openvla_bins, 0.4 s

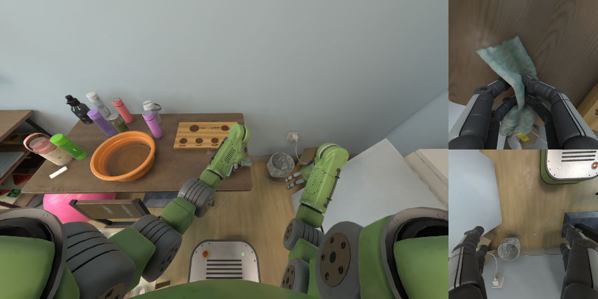R 391 172 744, 0 60 80, -100 0 1, 126, tips 18 -74 147, 18 74 147, -18 74 147, -18 -74 147. L 65 85 836, 0 60 80, -33 -76 57, 0, tips 19 2 146, 18 -13 146, -18 -8 147, -18 6 147. Base. Head 0 53. Camera 1486, 0 -60 -80

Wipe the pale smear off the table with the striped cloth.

128 128 128 128 128 128 255 128 128 128 128 128 128 128 128 128 128 128 128 124 120 134 128 128 128 0 128 128 128 128 128 128 128 128 128 128 128 128 128 128 128 128 128
